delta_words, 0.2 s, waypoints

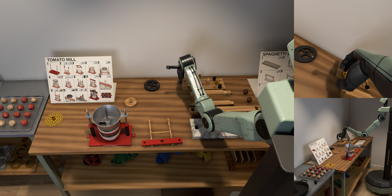R 200 1008 1153, 0 100 0, 16 0 99, 38, tips 20 27 149, 31 85 150, 8 85 150, -13 49 80. Base. Camera 1948, -1 72 70, 100 2 0

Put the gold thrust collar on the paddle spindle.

R right 40 down 13 away 33 cw 3 close 1t500500500i500500500m499500500r500500500
